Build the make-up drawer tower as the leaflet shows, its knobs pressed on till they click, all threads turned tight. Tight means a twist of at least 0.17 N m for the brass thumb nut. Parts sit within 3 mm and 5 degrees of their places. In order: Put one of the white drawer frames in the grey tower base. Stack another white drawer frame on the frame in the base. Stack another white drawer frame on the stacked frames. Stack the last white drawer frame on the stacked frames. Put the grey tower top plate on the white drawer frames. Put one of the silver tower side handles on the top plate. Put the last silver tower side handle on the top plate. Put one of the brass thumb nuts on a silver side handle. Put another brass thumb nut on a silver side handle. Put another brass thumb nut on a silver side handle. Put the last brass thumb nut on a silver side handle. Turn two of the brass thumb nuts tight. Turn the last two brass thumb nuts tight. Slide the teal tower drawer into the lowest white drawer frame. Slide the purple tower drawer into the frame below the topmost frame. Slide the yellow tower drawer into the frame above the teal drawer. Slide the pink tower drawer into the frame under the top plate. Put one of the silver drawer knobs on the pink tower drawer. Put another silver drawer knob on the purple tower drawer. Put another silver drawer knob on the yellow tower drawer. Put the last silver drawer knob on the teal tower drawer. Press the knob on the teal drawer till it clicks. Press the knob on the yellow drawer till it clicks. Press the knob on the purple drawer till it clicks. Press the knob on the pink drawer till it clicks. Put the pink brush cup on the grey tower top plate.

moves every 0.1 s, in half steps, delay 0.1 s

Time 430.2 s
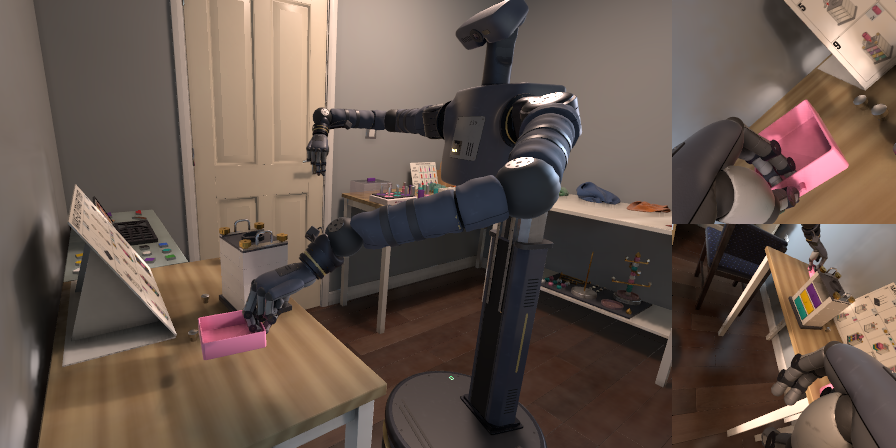C516 R489544592500600500492500400029t515525624i524569625m506569625r490540566l478540559e561497645 L472592401476597489588526539000t515458624i524445625m505445625r490459558l478460553e575524392

L602488513500496500500
L595486525501496498500i498510496r500499499l500499499
L587484536501494498500
L574482552500494500500
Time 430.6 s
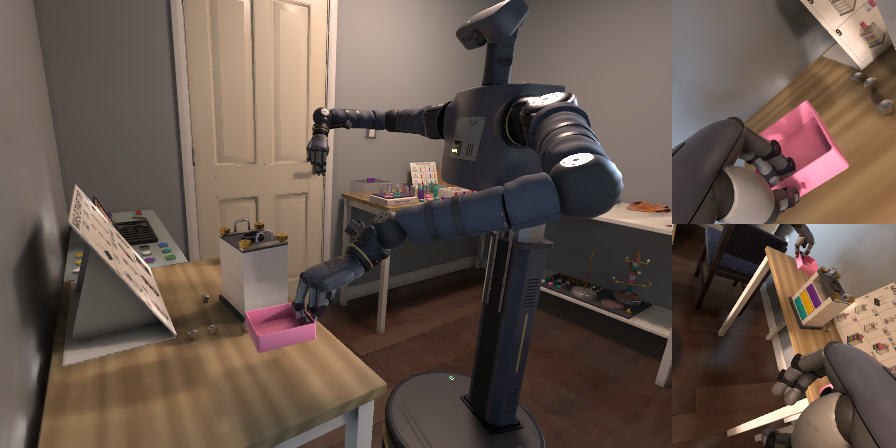C516 R489544592500600500492500400029t515525624i524569625m506569625r490540566l478540559e561497645 L494589405476597489587526542000t515458624i524445625m505445625r490458556l478458551e591521383

L563482566500492500500e514500496
L553478581500492500500
L544476592500492497500
L541476599500492497500
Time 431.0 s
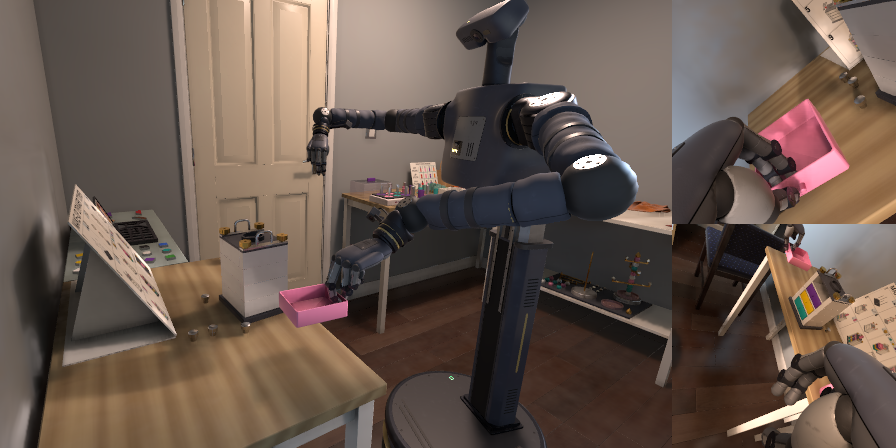C516 R489544592500600500492500400029t515525624i524569625m506569625r490540566l478540559e561497645 L507584419477596487584527547000t515458624i525446625m505445625r490458556l478458551e595521382

L538474600500490500500
L532474597500490500500e440532537
L522476597500492500500e430530546
L505478593500494500500e423532558
